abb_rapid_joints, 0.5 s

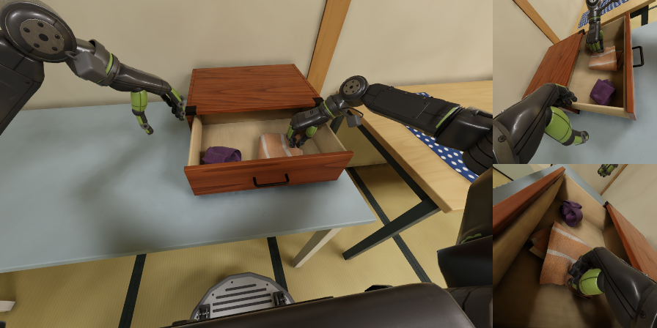R joints 93 56 -98 82 127 -61 -61, 519 -246 48, 1 6 -100, 25 97 6, 0, tips 15 41 124, 21 59 124, 4 52 126, -13 51 122, -28 53 109. L joints 87 45 -57 102 91 -84 5, 481 136 208, 0 0 -100, -61 79 0, 66, tips 15 -6 125, 21 -87 126, 4 -87 125, -13 -87 122, -28 -90 109. Torso joints 258. Base. Head -8 49. Camera 98 -11 464, 65 -9 -76, -14 -99 0
T_ROB_R: MoveAbsJ [92.7,55.9,-97.9,81.8,127.1,-61.1,-60.7], vmax, fine, tool0;
T_ROB_R: g_MoveTo 0.0;
T_ROB_R: Set_thumb [14.8,41.5,124.5];
T_ROB_R: Set_index [21.0,59.1,123.5];
T_ROB_R: Set_middle [4.5,52.4,125.9];
T_ROB_R: Set_ring [-12.5,50.8,121.6];
T_ROB_R: Set_little [-28.0,53.1,109.4];
T_ROB_L: MoveAbsJ [86.7,44.6,-57.0,102.0,90.9,-83.6,4.7], vmax, fine, tool0;
T_ROB_L: g_MoveTo 66.0;
T_ROB_L: Set_thumb [14.6,-6.1,124.5];
T_ROB_L: Set_index [21.2,-87.1,125.5];
T_ROB_L: Set_middle [3.9,-87.1,125.0];
T_ROB_L: Set_ring [-12.7,-87.5,121.9];
T_ROB_L: Set_little [-27.6,-90.2,108.9];
Set_torso [258.3];
Set_base [0.0,0.0,0.0];
Set_head [-8.0,49.1];

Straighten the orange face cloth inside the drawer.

T_ROB_R: MoveAbsJ [96.4,55.4,-98.8,83.8,126.9,-62.0,-56.8], vmax, fine, tool0;
T_ROB_R: Set_thumb [20.5,81.4,99.9];
T_ROB_R: Set_index [20.0,42.3,116.8];
T_ROB_R: Set_middle [5.0,38.0,118.8];
T_ROB_R: Set_ring [-12.8,50.9,121.6];
T_ROB_R: Set_little [-28.0,53.2,109.4];
T_ROB_L: MoveAbsJ [86.4,44.8,-57.0,102.4,90.8,-83.4,4.8], vmax, fine, tool0;
T_ROB_L: g_MoveTo 66.3;
T_ROB_L: Set_thumb [14.7,-5.8,124.5];
T_ROB_L: Set_index [21.2,-87.3,125.5];
T_ROB_L: Set_middle [4.0,-86.8,125.4];
T_ROB_L: Set_ring [-12.6,-87.7,121.9];
T_ROB_L: Set_little [-27.4,-90.3,109.1];
Set_torso [260.2];
Set_base [0.0,-0.2,0.0];
